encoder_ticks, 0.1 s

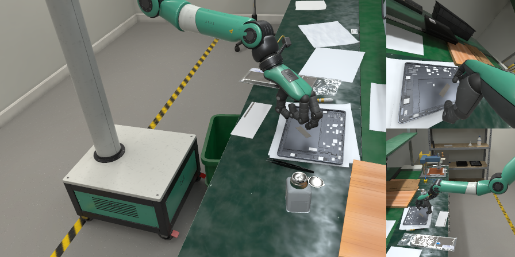R joints 20 30 56 -15 -48 25, 778 -270 37, 5 -3 -100, 79 -61 6, 38, tips 23 19 139, 22 100 142, 8 54 93. Camera 848 -1135 633, -34 75 -57, 94 34 -11
2270,2392,2685,1875,1501,2327,38,23,19,139,22,100,142,8,54,93

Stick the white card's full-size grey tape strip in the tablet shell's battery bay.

2298,2293,2852,1978,1472,2150,36,22,19,140,23,97,141,8,54,93
